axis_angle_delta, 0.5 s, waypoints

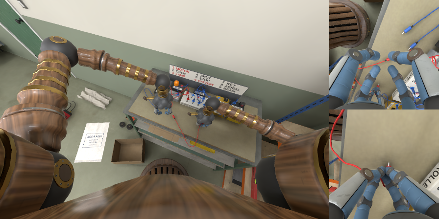R 470 -279 63, 0 0 -100, 67 -75 0, 0, tips 0 -5 179, 7 6 182, -6 7 176, -13 -5 180. L 518 8 190, -1 0 -100, 70 71 -1, 34, tips 0 27 179, 26 0 179, 0 -27 179, -26 0 179. Base. Head 0 60. Camera 104 -2 920, 50 0 -87, 0 -100 0

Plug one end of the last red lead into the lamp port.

right position: 0.0 0.0 0.0; gripper: 1.5; thumb: 0.0 -1.6 0.1; index: 1.2 -0.6 0.3; middle: 0.6 1.0 0.1; ring: -1.2 0.5 0.1
left position: 0.0 0.0 0.0; gripper: 3.4; index: 0.0 0.0 0.0; middle: 0.0 0.0 0.0; ring: -0.1 0.0 0.0
base: 0.0 0.0 0.0
head: 0.1 0.0
